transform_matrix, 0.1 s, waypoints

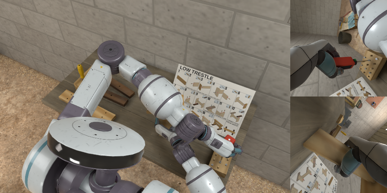R 635 43 127, 95 30 -1, -30 95 -2, 24, tips 21 28 150, 30 80 151, 7 66 151. L 551 -292 236, 69 -18 -70, 25 97 0, 35, tips 22 -30 153, 29 -85 154, 6 -85 154. Base. Camera -73 -300 1222, 53 36 -77, 51 -86 -4
right matrix: -0.009 -0.304 0.953 0.635 -0.020 0.953 0.303 0.043 -1.000 -0.017 -0.014 0.127; gripper: 0.024; thumb: 0.021 0.028 0.150; index: 0.030 0.080 0.151; middle: 0.007 0.066 0.151
left matrix: -0.674 0.254 0.693 0.551 0.179 0.967 -0.180 -0.292 -0.716 0.003 -0.698 0.236; gripper: 0.035; thumb: 0.022 -0.030 0.153; index: 0.029 -0.085 0.154; middle: 0.006 -0.085 0.154
base: 0.000 0.000 0.000

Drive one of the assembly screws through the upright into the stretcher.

right matrix: 0.002 -0.307 0.952 0.635 -0.022 0.951 0.307 0.044 -1.000 -0.022 -0.005 0.126; gripper: 0.010; thumb: 0.025 0.071 0.135; index: 0.029 0.066 0.148; middle: 0.006 0.057 0.148
left matrix: -0.674 0.254 0.693 0.551 0.179 0.967 -0.180 -0.292 -0.716 0.002 -0.698 0.235; gripper: 0.020; thumb: 0.028 -0.080 0.131; index: 0.029 -0.051 0.142; middle: 0.007 -0.068 0.147
base: 0.000 0.001 0.000
